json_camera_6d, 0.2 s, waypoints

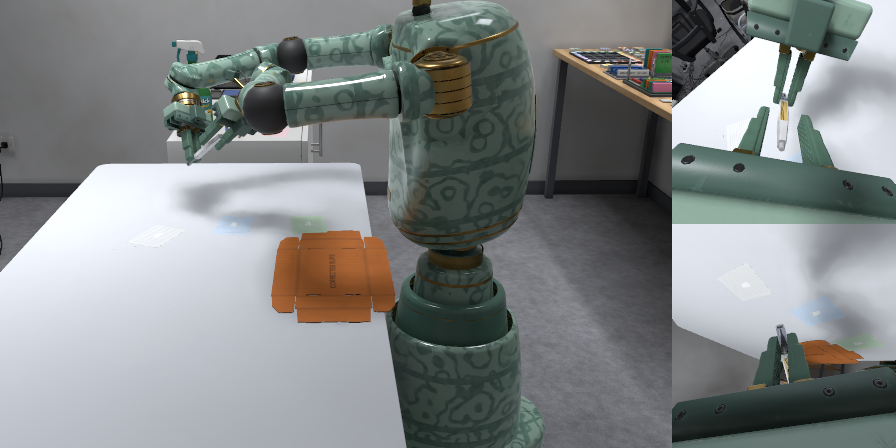R -333 -158 1766, 18 92 -36, 64 17 75, 10. L -283 -188 1731, -69 55 47, 64 17 75, 36. Base. Camera 1405, 0 -93 -37
{"right": {"position": [-0.333, -0.158, 1.766], "rotation": [-0.746, 0.364, 0.558, 0.642, 0.166, 0.749], "gripper": 0.010}, "left": {"position": [-0.283, -0.188, 1.731], "rotation": [-0.336, -0.815, 0.472, 0.642, 0.169, 0.748], "gripper": 0.036}, "base": [0.000, 0.000, 0.000]}

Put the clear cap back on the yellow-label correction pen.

{"right": {"position": [-0.332, -0.158, 1.765], "rotation": [-0.746, 0.363, 0.559, 0.641, 0.165, 0.749], "gripper": 0.000}, "left": {"position": [-0.230, -0.231, 1.695], "rotation": [-0.344, -0.808, 0.479, 0.650, 0.164, 0.742], "gripper": 0.036}, "base": [0.000, 0.000, 0.000]}
